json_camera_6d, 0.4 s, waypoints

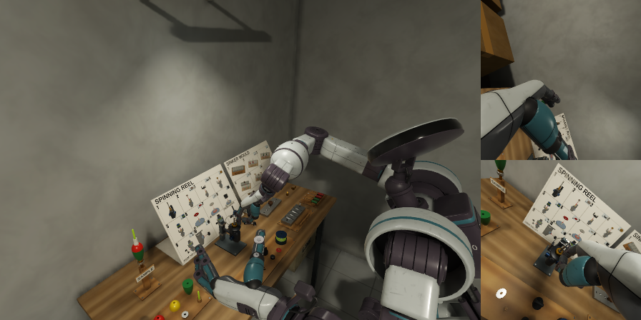R 64 268 1037, 19 92 36, -79 -7 61, 0, tips 45 96 117, 38 135 150, 7 50 80. L -22 193 565, -14 -51 85, 96 -28 -1, 119, tips 21 14 152, 30 -130 154, 6 -130 154. Base. Camera 817, -3 -91 -41
{"right": {"position": [0.064, 0.268, 1.037], "rotation": [-0.582, 0.397, -0.710, -0.791, -0.071, 0.608], "gripper": 0.000, "thumb": [0.045, 0.096, 0.117], "index": [0.038, 0.135, 0.150], "middle": [0.007, 0.050, 0.080]}, "left": {"position": [-0.022, 0.193, 0.565], "rotation": [-0.245, -0.811, -0.532, 0.959, -0.283, -0.010], "gripper": 0.119, "thumb": [0.021, 0.014, 0.152], "index": [0.030, -0.130, 0.154], "middle": [0.006, -0.130, 0.154]}, "base": [0.000, 0.000, 0.000]}

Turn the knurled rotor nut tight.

{"right": {"position": [0.064, 0.269, 1.036], "rotation": [-0.550, 0.396, -0.735, -0.814, -0.055, 0.579], "gripper": 0.000, "thumb": [0.044, 0.096, 0.118], "index": [0.048, 0.134, 0.149], "middle": [0.007, 0.050, 0.080]}, "left": {"position": [-0.023, 0.194, 0.565], "rotation": [-0.233, -0.812, -0.535, 0.962, -0.272, -0.006], "gripper": 0.119, "thumb": [0.021, 0.013, 0.152], "index": [0.030, -0.130, 0.154], "middle": [0.006, -0.130, 0.154]}, "base": [0.000, 0.000, 0.000]}
